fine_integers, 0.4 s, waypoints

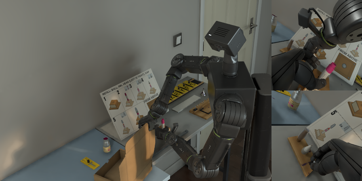R 469 -263 29, 0 0 -100, 96 -28 0, 1, tips 13 31 104, 20 45 106, 6 45 105, -8 34 52, -18 33 47. L 364 -253 69, -11 -95 -28, -99 12 0, 36, tips 12 -15 105, 20 -64 105, 5 -63 105, -8 -34 55, -18 -33 50. Base. Camera 313 1411 1245, 10 -87 -49, -100 -8 -6
46893,-26284,2857,25117,18815,38,145,1290,3117,10375,2025,4544,10603,567,4499,10504,-809,3397,5179,-1830,3324,4723,36439,-25278,6852,13134,-14819,9859,3551,1237,-1528,10454,2024,-6357,10543,527,-6321,10541,-796,-3414,5548,-1762,-3320,5016,0,0,0

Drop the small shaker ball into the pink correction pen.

46215,-26336,7553,24785,19284,54,0,1355,3229,10349,1926,4100,10394,551,4277,10400,-815,3409,5229,-1816,3324,4720,36410,-25275,6867,13132,-14822,9863,3568,1223,-1541,10454,2022,-6364,10541,525,-6339,10546,-798,-3424,5542,-1745,-3321,5029,-5,1,1
